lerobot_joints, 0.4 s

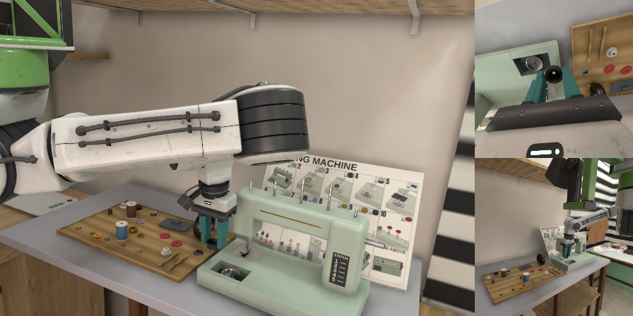R joints 61 103 -108 134 82 -66 65, 753 -44 108, 9 2 -100, -14 99 0, 34. Torso joints 418. Base. Camera 126 -556 540, 78 57 -27, 60 -79 6
{"j1.pos": 61.5, "j2.pos": 102.9, "j3.pos": -108.1, "j4.pos": 133.6, "j5.pos": 82.1, "j6.pos": -65.6, "j7.pos": 64.6, "grip.pos": 36, "t1.pos": 418.2, "forward.pos": 0.0, "left.pos": 0.0, "turn_left.pos": 0.0}

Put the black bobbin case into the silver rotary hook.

{"j1.pos": 66.6, "j2.pos": 104.1, "j3.pos": -107.5, "j4.pos": 130.7, "j5.pos": 85.1, "j6.pos": -65.0, "j7.pos": 56.3, "grip.pos": 26, "t1.pos": 417.8, "forward.pos": -0.1, "left.pos": 0.0, "turn_left.pos": 0.0}
